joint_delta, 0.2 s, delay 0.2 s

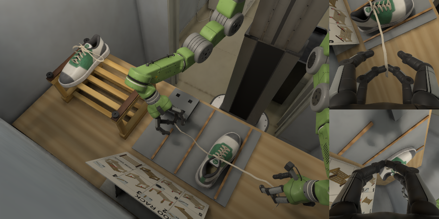R joints 15 0 64 45 101 -151 -84, 532 -176 161, 0 58 -81, -82 46 33, 0, tips 18 -3 144, 18 8 144, -18 31 146, -18 -37 146. L joints 17 9 74 21 82 -143 20, 563 238 176, 0 -44 -90, -90 40 -19, 52, tips 19 37 146, 18 -31 146, -18 0 139, -18 11 145. Torso joints 748. Base. Camera 880 50 1024, -39 -30 -87, -55 84 -4

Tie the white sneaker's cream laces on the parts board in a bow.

R525478589392541523707500t500507496i500487494m500500500r500500500 L486566464503597432411501t500500500i500500500m500503498r500495498 T502 B500500500
